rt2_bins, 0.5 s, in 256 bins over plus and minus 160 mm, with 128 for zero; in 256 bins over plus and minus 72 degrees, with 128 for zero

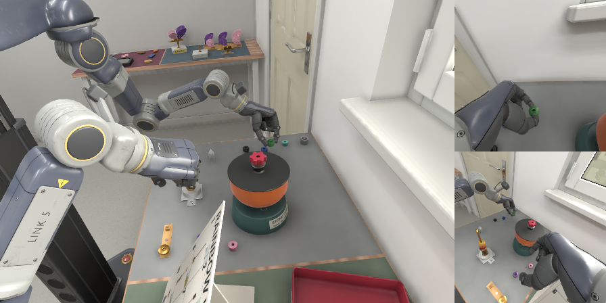R 386 -79 243, -19 32 -93, 86 50 0, 29, tips 15 16 124, 15 77 125, 7 44 74, -10 40 66, -21 39 59. L 567 246 110, 27 -42 -86, -85 -53 0, 9, tips 16 -28 124, 16 -61 125, 7 -45 63, -10 -42 56, -22 -42 51. Base. Camera 562 -464 585, -15 80 -58, 99 13 -8

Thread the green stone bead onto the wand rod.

0 128 128 128 128 128 128 178 128 128 128 128 128 128 128 128 128 128 128 128 128 128 128 78 101 157 128 128 94 255 128 128 128 128 128 128 128 128 128 128 128 128 128 128 128 128 128 128
